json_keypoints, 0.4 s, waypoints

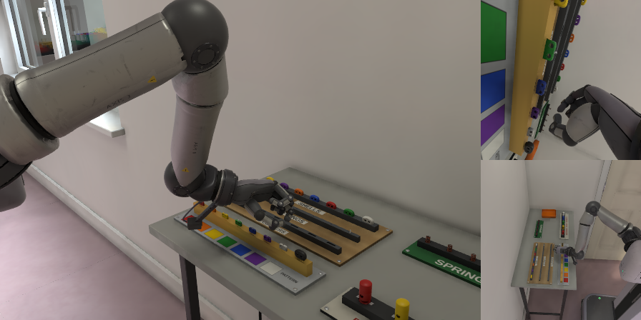R 500 -218 841, 26 -80 -54, 97 24 10, 0, tips 14 31 90, 16 48 92, 5 36 63, -8 34 55. Base. Camera 8 -771 1265, 54 75 -38, 80 -60 -5
{"arm": {"points": [469.6, -121.8, 906.0, 490.6, -220.4, 840.1, 509.9, -215.5, 842.0], "thumb": [14.3, 30.6, 90.5], "index": [15.5, 48.3, 91.5], "middle": [4.9, 36.2, 62.5], "ring": [-8.1, 34.0, 55.0]}, "base": [0.0, 0.0, 0.000]}

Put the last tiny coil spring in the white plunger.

{"arm": {"points": [558.3, -160.0, 915.0, 567.0, -254.4, 840.7, 586.8, -251.8, 842.5], "thumb": [14.2, 30.2, 90.4], "index": [15.4, 47.9, 91.5], "middle": [4.8, 36.2, 62.6], "ring": [-8.1, 33.8, 54.6]}, "base": [-0.1, -0.1, 0.000]}
